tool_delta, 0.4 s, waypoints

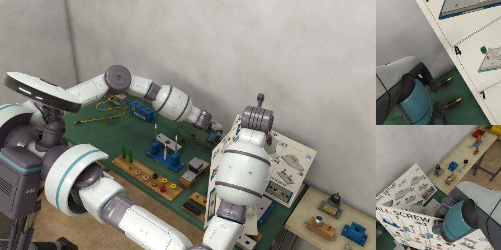R 274 865 959, -35 75 56, 86 49 -12, 0, tips 22 50 153, 30 66 153, 6 67 154. L 214 1285 1425, 0 100 0, -56 0 -83, 13, tips 24 -35 133, 26 -82 135, 9 -54 93. Base. Camera 2150, 4 63 77, 100 -6 0

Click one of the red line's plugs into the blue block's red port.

R501499499500500500500t509540479i498473485m500484491 L504497550500500500501t500500500i500500500m500500500 B500500499
